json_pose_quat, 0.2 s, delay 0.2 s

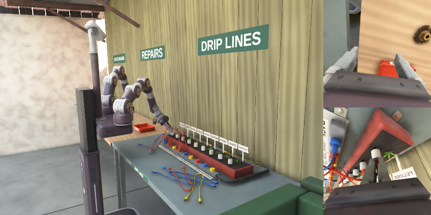R 520 -7 115, 45 -43 -78, 73 68 4, 11. L 323 433 155, 0 0 -100, 0 100 0, 94. Base. Camera -420 -1693 636, 45 88 -17, 89 -46 -4
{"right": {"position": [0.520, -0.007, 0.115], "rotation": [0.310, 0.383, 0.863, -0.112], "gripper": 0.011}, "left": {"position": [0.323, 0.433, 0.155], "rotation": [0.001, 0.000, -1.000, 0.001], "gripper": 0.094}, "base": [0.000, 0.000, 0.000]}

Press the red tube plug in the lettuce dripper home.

{"right": {"position": [0.518, -0.007, 0.110], "rotation": [0.295, 0.378, 0.868, -0.128], "gripper": 0.000}, "left": {"position": [0.323, 0.434, 0.155]}}
